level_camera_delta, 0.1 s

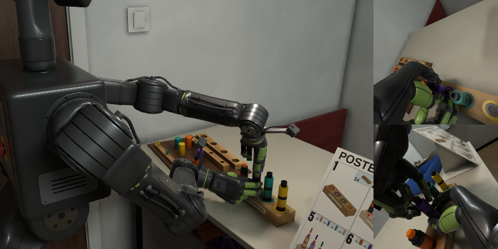R 212 584 1039, 84 27 47, 49 0 -87, 17, tips 15 30 124, 24 62 125, 7 62 125, -10 43 56, -22 41 51. L 217 539 1041, 1 100 0, -26 0 -97, 21, tips 15 -29 125, 24 -65 126, 6 -66 126, -10 -40 66, -22 -39 59. Base. Camera 1405, 1 36 93, 100 -2 0

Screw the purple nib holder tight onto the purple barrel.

R500500500500500500485t503530488i498487495m498486493r500500500l500500500 L500500498500483501484t500496500i500504500m500503500r500500500l500500500 B500500500
